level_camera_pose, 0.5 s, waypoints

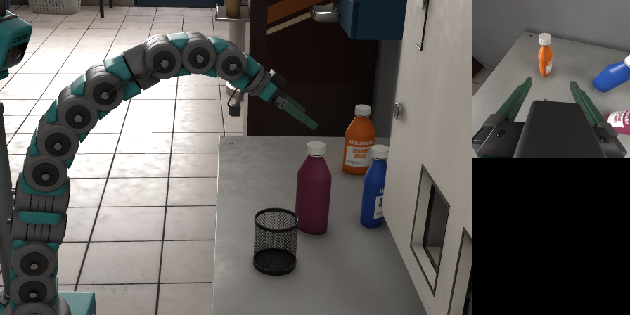R 168 510 1387, 77 61 18, 21 3 -98, 80. Camera 674, 1 41 91, 100 -2 0
R542628597577561518521503402080

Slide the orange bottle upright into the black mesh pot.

R565625609589537525527500404080
